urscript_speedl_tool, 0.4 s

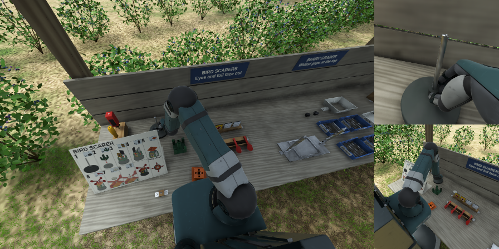R -207 805 568, -52 85 4, 2 -3 100, 15, tips 15 42 121, 17 73 128, 3 71 125. Base. Camera 852, 0 80 60, 100 0 0

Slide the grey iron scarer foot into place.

speedl(in_tool([0.009, 0.023, -0.001, 0.01, -0.03, -0.01]), a=5)
rq_move(252)
set_thumb([-0.006, -0.039, 0.017])
set_index([-0.006, 0.077, 0.028])
set_middle([-0.003, 0.033, 0.010])
set_base([-0.001, 0.000, 0.001])
